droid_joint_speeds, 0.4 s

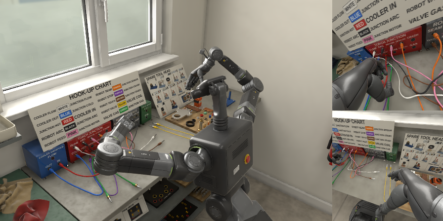R joints 143 72 -88 101 -58 95 -121, 396 -281 332, -27 55 -79, 94 -3 -34, 96, tips 15 -12 123, 21 106 124, 4 106 125, -13 107 122, -28 104 102. L joints 129 54 -115 116 -113 70 -87, 543 230 102, 7 -15 -99, -92 -39 0, 9, tips 18 -30 106, 18 -64 108, 6 -44 75, -10 -40 66, -21 -39 60. Torso joints 170. Base. Camera -433 986 974, 56 -68 -47, -77 -64 2

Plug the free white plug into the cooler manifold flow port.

[0.00, 0.00, 0.00, 0.00, 0.00, 0.00, 0.00, 0.00, 0.000, 0.000, 0.000, 0.000, 0.000, 0.000, 0.000, 0.000, 0.000, 0.000, 0.000, 0.000, 0.000, 0.000, 0.000, 0.05, 0.11, -0.04, 0.23, 0.09, -0.31, -0.55, 0.91, 0.000, 0.000, 0.000, 0.000, 0.000, 0.000, 0.000, 0.000, 0.000, 0.000, 0.000, 0.000, 0.000, 0.000, 0.000, 0.000, 0.000, 0.000, 0.000]
